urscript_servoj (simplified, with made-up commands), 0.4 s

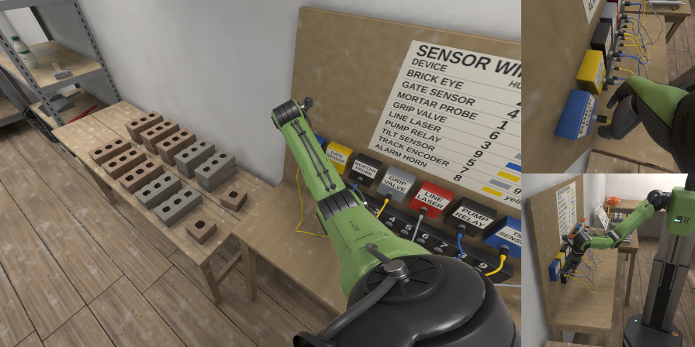R joints 36 33 74 -113 162, 533 -519 1085, 49 -37 -79, -87 -20 -45, 26, tips 15 19 124, 15 76 125, 6 44 74, -10 40 66. Torso joints 868. Base. Head -34 46. Camera 117 -46 1625, 57 -39 -72, -56 -83 0
servoj([0.6279, 0.5729, 1.2894, -1.9781, 2.8221])
rq_move(187)
set_thumb([0.015, 0.019, 0.124])
set_index([0.015, 0.076, 0.125])
set_middle([0.006, 0.044, 0.074])
set_ring([-0.010, 0.040, 0.066])
set_torso([0.868])
set_base([0.000, 0.000, 0.0000])
set_head([-0.5989, 0.8001])

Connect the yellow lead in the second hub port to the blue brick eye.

servoj([0.4732, 0.5639, 1.6653, -1.9757, 2.8576])
rq_move(186)
set_thumb([0.014, 0.019, 0.124])
set_index([0.015, 0.075, 0.125])
set_middle([0.006, 0.043, 0.074])
set_ring([-0.010, 0.040, 0.065])
set_base([0.000, 0.000, 0.0001])
